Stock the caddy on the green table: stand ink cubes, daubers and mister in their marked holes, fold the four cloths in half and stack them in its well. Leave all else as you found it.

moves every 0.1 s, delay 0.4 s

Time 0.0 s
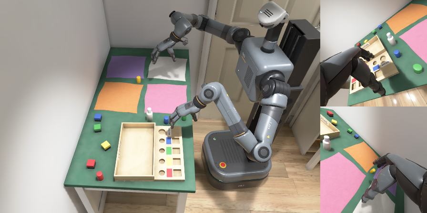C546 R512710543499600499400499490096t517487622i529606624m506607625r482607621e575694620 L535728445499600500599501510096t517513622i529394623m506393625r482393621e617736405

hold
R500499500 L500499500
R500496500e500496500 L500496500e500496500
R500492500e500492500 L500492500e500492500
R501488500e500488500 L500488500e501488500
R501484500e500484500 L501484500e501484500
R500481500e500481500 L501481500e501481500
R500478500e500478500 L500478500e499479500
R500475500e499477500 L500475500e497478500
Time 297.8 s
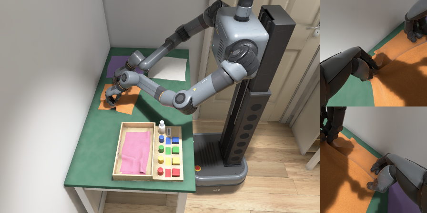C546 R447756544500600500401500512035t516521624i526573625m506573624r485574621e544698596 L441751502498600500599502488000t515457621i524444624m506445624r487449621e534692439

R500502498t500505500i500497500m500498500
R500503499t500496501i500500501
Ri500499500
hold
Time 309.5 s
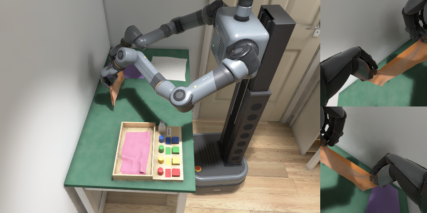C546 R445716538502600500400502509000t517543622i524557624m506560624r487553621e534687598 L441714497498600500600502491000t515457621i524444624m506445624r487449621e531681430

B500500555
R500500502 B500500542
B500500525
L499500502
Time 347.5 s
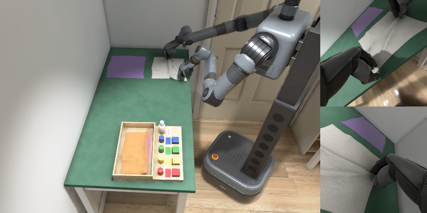C546 R525758619500600500401500513000t518546620i525560624m506562624r487556621e634687606 L549756565512599499598488487019t517472624i525436625m506435625r486434621e573713471

Li500501500
hold
hold
L501502500
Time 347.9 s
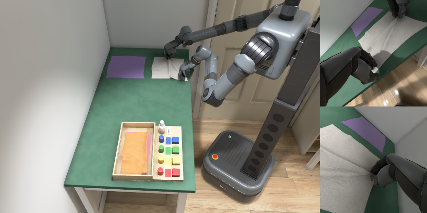C546 R525758619500600500401500513000t518546620i525560624m506562624r487556621e634687606 L550756565512599499598488487020t517472624i525435624m506435625r486434621e573713471

L503502499
L505502499i500502500
L506502499
L508502499
L508502499i500504500
L507502499i500505500
L506502499
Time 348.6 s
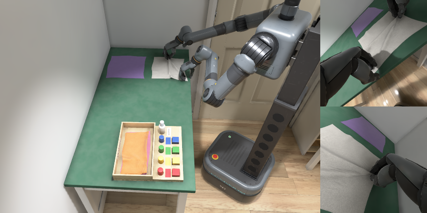C546 R525758619500600500401500513000t518546620i525560624m506562624r487556621e634687606 L551756564512599499598488487021t517472624i525433625m506435625r486434621e574714471

L505502500i499506499
Li499507498
L502502500
hold
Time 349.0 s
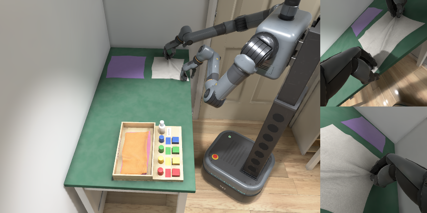C546 R525758619500600500401500513000t518546620i525560624m506562624r487556621e634687606 L554756564512599499599488487022t517472624i525432626m506435625r486434621e575714470

Li500501499
Li500498500
Li500496501
hold
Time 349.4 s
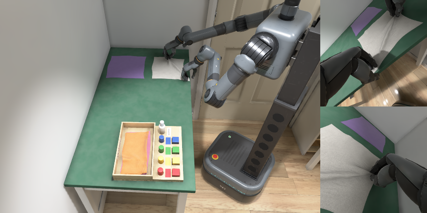C546 R525758619500600500401500513000t518546620i525560624m506562624r487556621e634687606 L555756564512599499598488487019t517472624i525438624m506435625r486434621e575714470

hold
Li500498500
L500499500i500497500
L500496500
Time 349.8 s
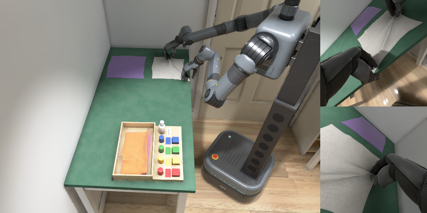C546 R525758619500600500401500513000t518546620i525560624m506562624r487556621e634687606 L555756564512599499598488487019t517472624i525438624m506435625r486434621e575714470

R503503501 L498492501t500501500m500499500
R503502501 L496489502
R502500500499499499500 L491490505500499502500t500502500i500499500m500498500r500498500
R501499500 L484493508500498503500
R500498500500499499500 L480496509500497503500t500502500i500498500m500498500r500497500
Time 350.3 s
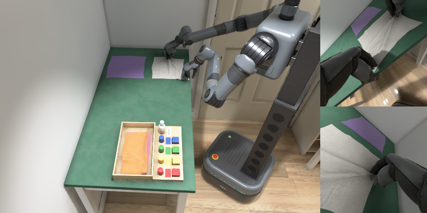C546 R525758619500600500401500513000t518546620i525560624m506562624r487556621e634687606 L555756564512599499598487487021t517472624i525434624m506435625r486434621e575714470

R500496500500498499500 L477498509500497504500m500498500
R500495500500497500500 L476499509500497504500t500502500i500497500m500497500r500498500
R500493500500497500500 L476499510500497504500t500502500i500498500
R500492500500496500500 L477500509500497503500t500503500i500498500m500498500r500498500e491493511
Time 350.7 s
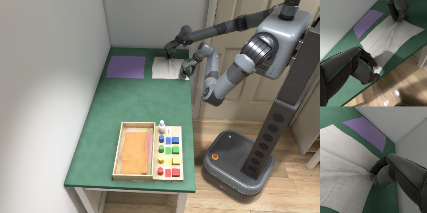C546 R525758619501600499401501512000t518546620i525560624m506561624r487556621e635687606 L551752566510599499599490489024t517473624i525433624m506433625r486433621e573714473

R500493501500496500500 L476502508501497503500t500502500e490493509
R501495500 L476504507501498503500t500502500i500498500m500498500r500498500
R501497499500498500500 L477505507500498503500
R500498500 L480504506500498502500t500502500r500499500
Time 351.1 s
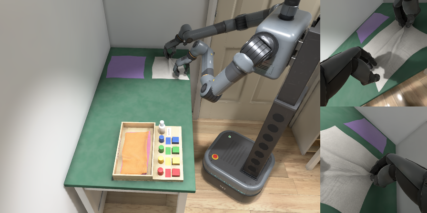C546 R525756619502600500400502508000t518546620i525560624m506561624r487556621e635685607 L541751570505600499600495493028t517475624i526431624m506430625r485431621e571712478

R500498501 L484503505500498502500i500499500r500499500
R501499500500499499500 L487502504m500499500
R501499500 L490502503501499501500
L494501502
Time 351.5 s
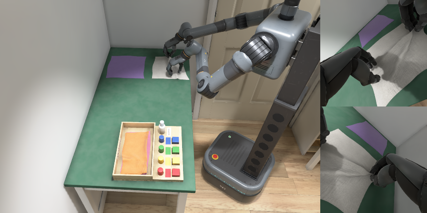C546 R525754619502600500400502504000t518546620i525560624m506561624r487556621e635684609 L530752573501600499600499497032t517477624i526429624m506428625r485428621e567709482

hold
L500500500
hold
hold
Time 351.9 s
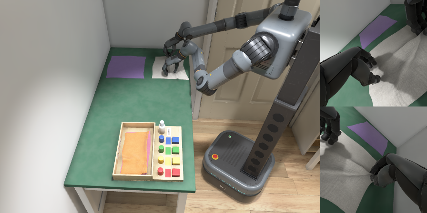C546 R525753619503600500400503502000t518546620i525560624m506561624r487556621e635684609 L524754575499600500600501499035t517479624i526428625m506428625r485428621e566707485

L500501499
L500502499
L501503499
L501504499
L500505499
L500504499
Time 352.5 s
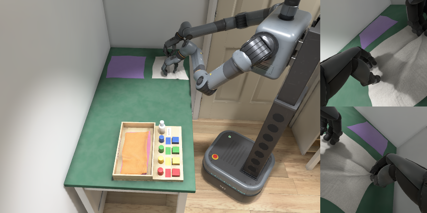C546 R525753619503600500400503502000t518546620i525560624m506561624r487556621e635684609 L523754575499600500600501499035t517479624i526428625m506427625r485428621e566707485

L500503499
L500502499
hold
L500501500
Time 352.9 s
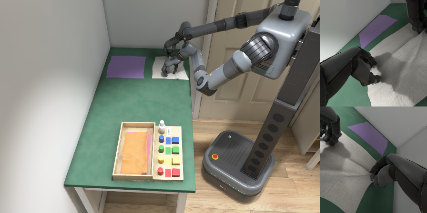C546 R525753619503600500400503502000t518546620i525560624m506561624r487556621e635684609 L524755575499600500600501499035t517479624i526428625m506427625r485428621e566708485

hold
hold
hold
L500502500
hold
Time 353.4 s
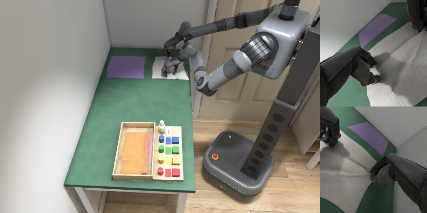C546 R525753619503600500400503502000t518546620i525560624m506561624r487556621e635684609 L524757575499600500600501499035t517479624i526428625m506427625r485428621e566708485

L501503500
L500504500
hold
hold
hold
Lt501501500
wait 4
L500505500t501498500i500501500m500501500r500504500
Lt501492499i500504500m500502500r500505500
L501504500t501485497i499507499m500504499
Lt501484497i499508499m500505499r500503500
Lt501484496i499511497m500506498r500503500
L502504500t499509502i500501500m500499501r500498500
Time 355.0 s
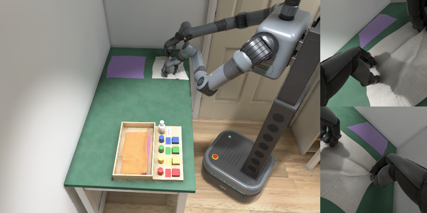C546 R526753619503600500400503502000t518546620i525560624m506561624r487556621e635684609 L524757575499600500600501499035t517479623i526428624m506428624r485428621e566708485

Lt499509503m500499501r500501500
L502504499t500504502i500502500m500500501r500503500
Lt501491498i500506499m500503499
L501505500t501486496i499509498m500505499
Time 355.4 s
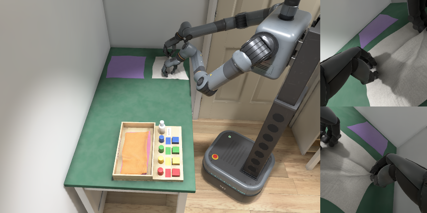C546 R525753619503600500400503502000t518546620i525560624m506561624r487556621e635684609 L523757575498600500600502500018t517465621i526430624m506432624r486433621e567708485

Lt502483494i499512497m500506498r500502500
Lt501489496
Lt501496499i499509498m500502500r500502500
Lt500502502i500505500r500502500
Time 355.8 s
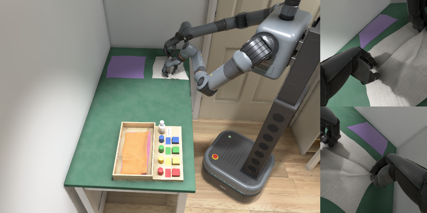C546 R526753619503600500400503502000t518546620i525560624m506561624r487556621e635684609 L523757575498600501600502500020t517468622i525432624m506433624r486436621e567708485

Lt499505503i500503500r500502500
Lt499507503i500502500m500500501r500502500
Lt499506502r500503500
Lt499506502i500501501
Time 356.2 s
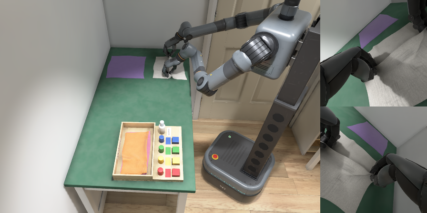C546 R525753619503600500400503502000t518546620i525560624m506561624r487556621e635684609 L523757575498600500600502500000t519454618i525438623m506438622r486437621e567708485

Lt499505502i500500501
hold
Lr500501500
Lt500502500
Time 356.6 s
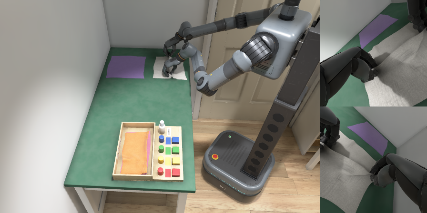C546 R525753619503600500400503502000t518546620i525560624m506561624r487556621e635684609 L523757575498600501600502500006t518461621i525438624m506438624r486441621e567708485

hold
Lt500503501r500499500
Lt500503501m500500501r500497500
Lt500503501r500495500
Lt500502500i500501500m500501500r500498500
L501504500t500498500r500503500
Lt501494498i500504499m500502499
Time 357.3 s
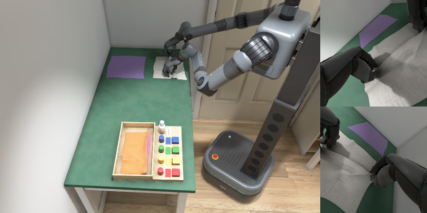C546 R526753619503600500400503502000t518546620i525560624m506561624r487556621e635684609 L523757575498600501600502500011t517465623i525438624m506438624r486442621e567708485

Lt501489497i499506498m500503499
Lt501489497i499507498m500503499
L502504499t501486495i499510497m500504499
Lt502487494i499512496m500505498r500501500
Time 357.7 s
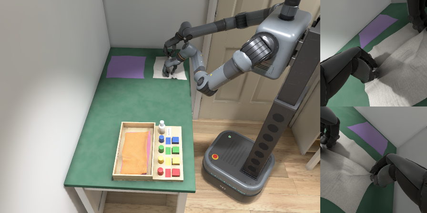C546 R526753619503600500400503502000t518546620i525560624m506561624r487556621e635684609 L523757575498600500600502500011t517465623i525438624m506438624r486440621e567708485

R500500500 Lt502483492i499515495m500506498
L502504500t503481490i499517493m500506497r500502500
Lt503479489i499518493m500507497
L502505500i498519493
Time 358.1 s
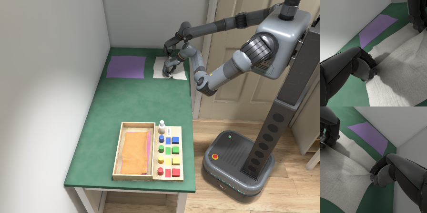C546 R525753619503600500400503502000t518546620i525560624m506561624r487556621e635684609 L523757575498600501600502500000t518455620i525439624m506441623r487443621e566708485

Lt503479489
Lt503478488m500508497r500501500
hold
Lt503477488i498520492r500501500
Lr500501500
hold
L502505499m500508497r500501500
L502503499m500509496
